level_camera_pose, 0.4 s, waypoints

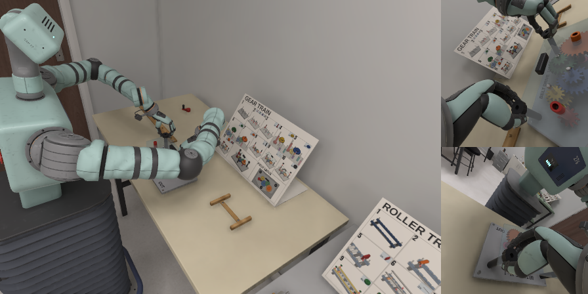R -76 709 874, 0 100 -1, -99 0 -14, 21, tips 13 22 104, 21 56 105, 5 56 104. L -196 711 1048, -1 100 1, -100 -1 -8, 22, tips 12 -23 104, 20 -58 105, 5 -57 104. Base. Camera 807, 4 59 81, 100 -7 0
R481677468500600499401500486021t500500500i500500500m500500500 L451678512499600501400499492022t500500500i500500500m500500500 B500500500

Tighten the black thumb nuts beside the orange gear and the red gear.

R481677468500600499424501565006t503523491i496488496m499491497 L451678512500600501428499569007t503471488i499517495m500512495
